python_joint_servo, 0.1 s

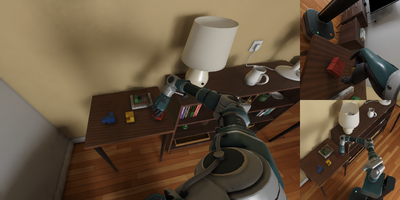R joints 36 61 -45 69 113 -85 -142, 484 -348 83, 35 26 -90, -60 80 0, 45, tips 15 5 124, 15 87 126, 6 44 74, -10 40 66, -21 39 59. Torso joints 719. Base. Head -34 47. Camera 119 -51 700, 56 -38 -73, -56 -83 0
arm.servo_j([0.630, 1.062, -0.786, 1.206, 1.979, -1.486, -2.483])
arm.gripper.move(0.045)
arm.move_thumb(0.015, 0.005, 0.124)
arm.move_index(0.015, 0.087, 0.126)
arm.move_middle(0.006, 0.044, 0.074)
arm.move_ring(-0.010, 0.040, 0.066)
arm.move_little(-0.021, 0.039, 0.059)
torso.move(0.719)
base.move(0.000, 0.000, 0.000)
head.move(-0.600, 0.819)

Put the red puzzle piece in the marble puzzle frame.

arm.servo_j([0.634, 1.054, -0.788, 1.187, 1.974, -1.490, -2.492])
arm.move_little(-0.022, 0.040, 0.059)
